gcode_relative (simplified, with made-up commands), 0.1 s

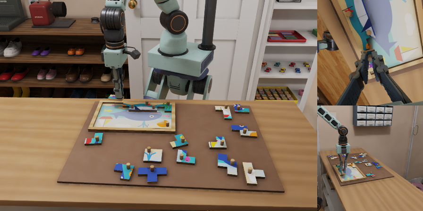R 442 -46 86, 1 0 -100, 95 31 0, 10. Base. Camera 1217 507 618, -76 -37 -54, -44 90 0

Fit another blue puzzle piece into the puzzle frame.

G91 G1 X-1.5 Y-1.4 Z-8.4 A0.0 B-0.1 C1.8 S0.0
